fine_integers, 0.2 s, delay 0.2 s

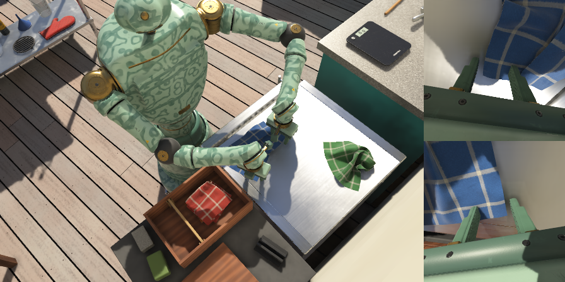R 550 31 14, -4 10 -99, 93 38 0, 50. L 497 215 13, -1 0 -100, -98 -20 1, 50. Base. Camera 901 -306 1177, -43 23 -87, 62 77 -10
55012,3126,1437,-17036,-25382,-900,5045,49723,21452,1320,24265,-19854,-105,5013,0,0,0

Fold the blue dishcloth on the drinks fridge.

55051,3128,1182,-17032,-25386,-1027,3745,49769,21462,1067,24261,-19851,-110,3713,-4,4,4
